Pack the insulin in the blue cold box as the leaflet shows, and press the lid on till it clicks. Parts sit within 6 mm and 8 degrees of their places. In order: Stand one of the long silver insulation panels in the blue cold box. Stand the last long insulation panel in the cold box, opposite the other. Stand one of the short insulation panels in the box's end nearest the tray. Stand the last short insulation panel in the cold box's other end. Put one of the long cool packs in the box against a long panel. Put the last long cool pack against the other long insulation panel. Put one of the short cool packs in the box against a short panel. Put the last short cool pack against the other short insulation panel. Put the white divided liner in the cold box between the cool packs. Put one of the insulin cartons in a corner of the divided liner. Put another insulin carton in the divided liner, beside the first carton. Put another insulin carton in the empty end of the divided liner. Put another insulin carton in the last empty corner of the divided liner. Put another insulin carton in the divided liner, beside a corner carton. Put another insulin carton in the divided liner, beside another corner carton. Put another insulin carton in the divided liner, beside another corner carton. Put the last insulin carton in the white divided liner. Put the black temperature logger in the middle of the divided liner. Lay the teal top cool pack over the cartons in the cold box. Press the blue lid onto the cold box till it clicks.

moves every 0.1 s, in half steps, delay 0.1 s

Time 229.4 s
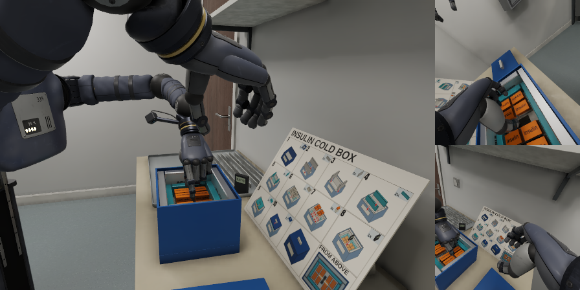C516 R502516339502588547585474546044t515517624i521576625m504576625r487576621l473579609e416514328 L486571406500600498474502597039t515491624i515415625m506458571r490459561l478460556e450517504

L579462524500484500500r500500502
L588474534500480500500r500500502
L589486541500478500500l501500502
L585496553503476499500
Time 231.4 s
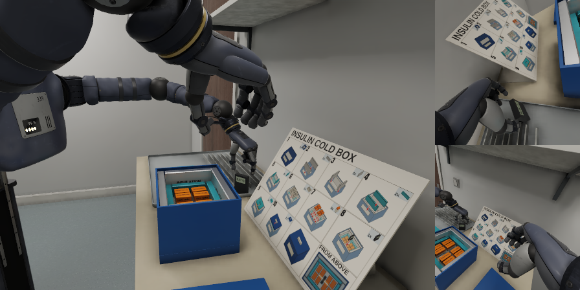C516 R503516339502588547585474546044t515517624i521576625m504576625r487576621l473579609e415513328 L525584469500600500421500561041t515492624i515415625m506456574r490460566l478460559e442521530

hold
L498512499500498500500
L497524501t500497500i500504500
L497530501
L497526501t500493500i500508500m500500498r500499498l501500498
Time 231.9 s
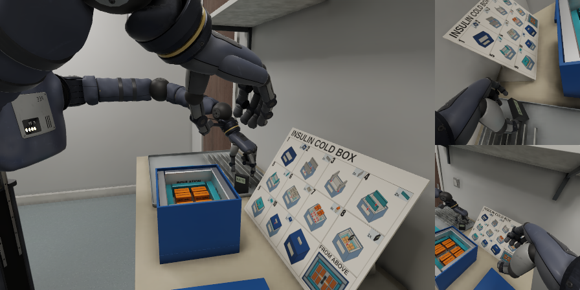C516 R502516339502588547585474546044t515517624i521576625m504576625r487576621l473579609e415513328 L524587469500600500420500560040t515491624i515415625m506456574r490460566l478460559e442522530

L498514499t500501500i500501500m500500501r500499500l501500500
Lt500496500i500505500m500500499r500500499
L500500500t500501500i500498500m500500501r500500501
Lt500497500i500504500
Lt500496500i500505500
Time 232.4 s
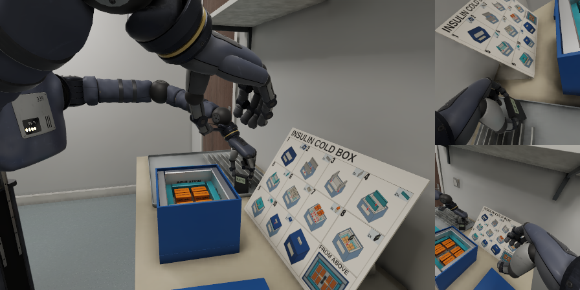C516 R502516339502588547585474546044t515517624i521576625m504576625r487576621l473579609e415513328 L524590469500600500420500560033t515487625i515421625m506456574r490460566l479460559e443524530

Li500505500
Lt500499500i500501500
Lt500495499i500504499r500500499
Lt501490499i501509499m500500497r500500497l500500498
L500496500t501488498i501512498
L501476496m500500497r500500497l500500497
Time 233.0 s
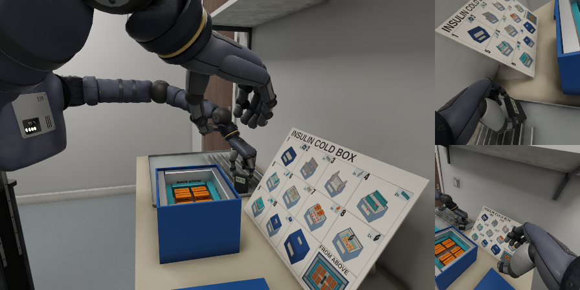C516 R502516339502588547585474546044t515517624i521576625m504576625r487576621l473579609e415513328 L524590469500600500420500560029t515485624i515424625m506456572r490460564l479460558e443524530

Re498500499 L501450492500498500500t500488498i501512498m500500497r500500497e501470498
L504426478501494498500m500500497l501500498e504454491
L507414460501490498500m500500497r500500497l501499498e506450479
L508414441501484496500m500500497l500499498
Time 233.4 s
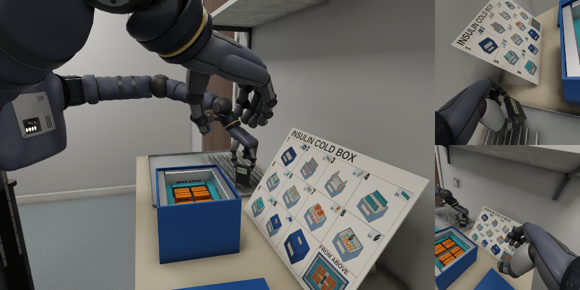C516 R502516340502588547585474546044t515517624i521576625m504576625r487576621l473579609e415513327 L525578466501600500418501558029t515484624i515424625m506456569r490460561l479460555e443518529

L510422426503480497500
L505432416504478495500t501488499m500500497r500499497l500500498
L498442411502474494500
L489448408503470493500e510450420
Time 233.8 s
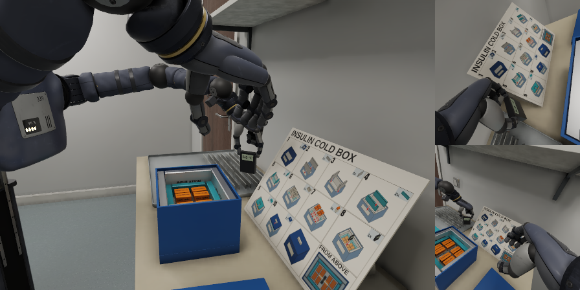C516 R503516339502588547585474546044t515517624i521576625m504576625r487576621l473579609e415513327 L527562449504600502410502545029t515485624i515424625m506456565r490459558l479459553e446508518

L477452405505468493500m500499498r500499498l500499498e505448412
L461460407505466493500e500454412
L448468413505464493500e495458414
L434474422507464494500r499498499e489460418
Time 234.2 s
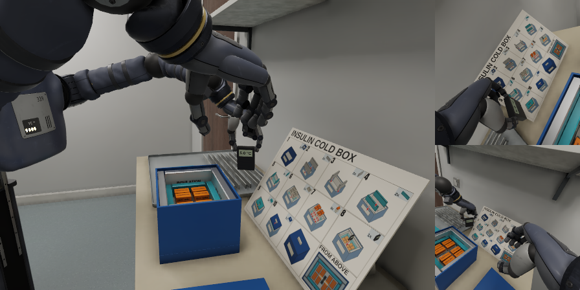C516 R502516339502588547585474546044t515517624i521576625m504576625r487576621l473579609e415513328 L521552429508599507402506521029t515484624i515424625m506455563r490458556l478459551e447497500

L421480433507464494500e483464422
L408492445506466496500e482470431
L403504456508468497500e482478437
L409522469507472498500
